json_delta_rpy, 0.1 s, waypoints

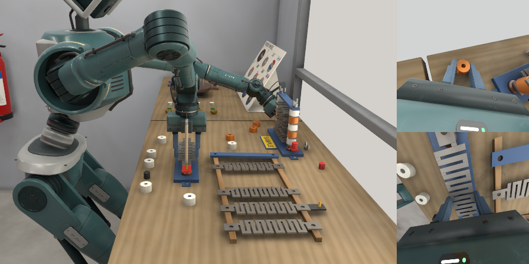R 334 -119 48, 0 1 -100, 100 0 0, 50. L 752 267 15, 71 -41 -57, -50 -87 0, 29. Base. Camera 338 -1173 490, 3 94 -34, 100 -2 1

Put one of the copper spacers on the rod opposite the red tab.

{"right": {"position": {"x": 0.1, "y": -0.1, "z": -14.0}, "rotation": {"roll": 0.0, "pitch": -0.2, "yaw": 0.2}, "grip": 0.60}, "left": {"position": {"x": -2.4, "y": -1.8, "z": 7.0}, "rotation": {"roll": -0.1, "pitch": 0.5, "yaw": -0.2}, "grip": 0.00}, "base": {"forward": 0.1, "left": -0.3, "turn_left": 0.0}}
